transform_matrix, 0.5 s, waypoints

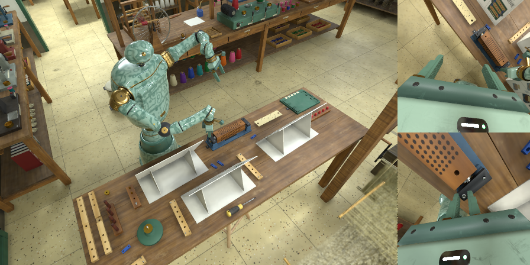R 524 12 89, 0 1 -100, 48 -88 -1, 19. L 462 313 355, 46 6 -88, 15 -99 1, 92. Base. Camera 1025 -908 1279, -36 56 -74, 87 48 -6
right matrix: 0.880 0.476 0.001 0.524 0.476 -0.880 0.008 0.012 0.004 -0.006 -1.000 0.089; gripper: 0.019
left matrix: 0.874 0.147 0.463 0.462 0.135 -0.989 0.059 0.313 0.466 0.011 -0.885 0.355; gripper: 0.092
base: 0.000 0.000 0.000

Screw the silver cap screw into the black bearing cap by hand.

right matrix: 0.986 -0.164 0.005 0.524 -0.164 -0.986 0.006 0.011 0.004 -0.007 -1.000 0.089; gripper: 0.007
